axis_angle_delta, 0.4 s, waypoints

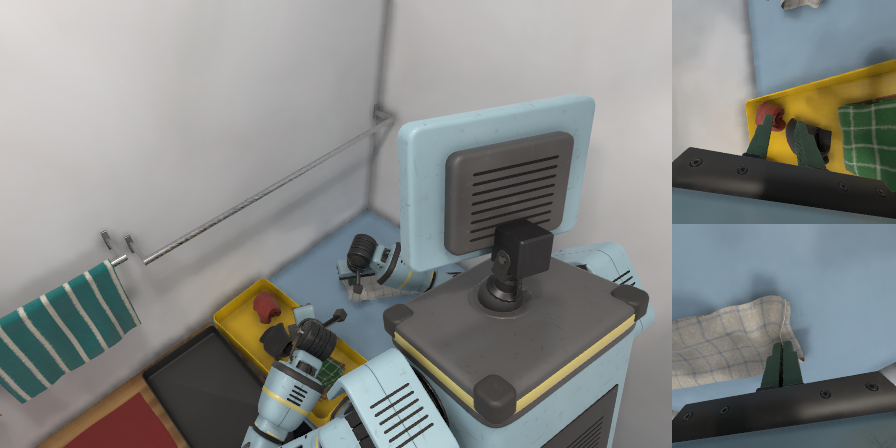R 549 -41 35, 24 -6 -97, 33 94 2, 2. L 451 193 128, 71 -16 -68, -67 14 -73, 30. Base. Camera -122 456 1099, 60 -39 -70, -52 -85 2

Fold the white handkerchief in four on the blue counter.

right position: -0.4 -0.8 1.2; rotation: 0.86 -0.51 -0.01 5.9; gripper: 0.4
left position: 0.0 0.0 0.0
base: 0.0 0.0 0.0
